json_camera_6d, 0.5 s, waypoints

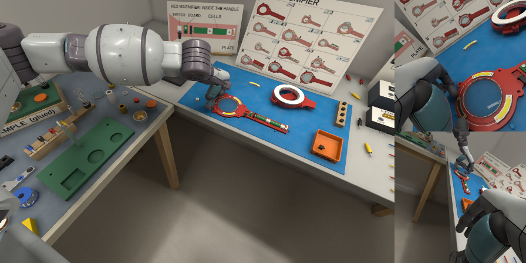R 519 172 410, -17 51 85, -62 -72 31, 38, tips 21 29 153, 30 87 155, 6 87 154. L 73 -122 703, -1 59 81, -52 69 -51, 28, tips 24 -24 133, 24 -92 135, 9 -54 92. Base. Camera 500, 0 -60 -80
{"right": {"position": [0.519, 0.172, 0.410], "rotation": [-0.767, 0.471, -0.436, -0.619, -0.722, 0.309], "gripper": 0.038, "thumb": [0.021, 0.029, 0.153], "index": [0.030, 0.087, 0.155], "middle": [0.006, 0.087, 0.154]}, "left": {"position": [0.073, -0.122, 0.703], "rotation": [0.852, 0.426, -0.306, -0.524, 0.685, -0.506], "gripper": 0.028, "thumb": [0.024, -0.024, 0.133], "index": [0.024, -0.092, 0.135], "middle": [0.009, -0.054, 0.092]}, "base": [0.000, 0.000, 0.000]}

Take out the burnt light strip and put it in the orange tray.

{"right": {"position": [0.519, 0.173, 0.410], "rotation": [-0.767, 0.471, -0.436, -0.619, -0.722, 0.309], "gripper": 0.038, "thumb": [0.022, 0.029, 0.154], "index": [0.030, 0.088, 0.155], "middle": [0.006, 0.087, 0.154]}, "left": {"position": [0.073, -0.121, 0.705], "rotation": [0.852, 0.426, -0.306, -0.524, 0.685, -0.505], "gripper": 0.022, "thumb": [0.024, -0.028, 0.133], "index": [0.024, -0.087, 0.135], "middle": [0.009, -0.054, 0.091]}, "base": [0.000, 0.000, 0.000]}
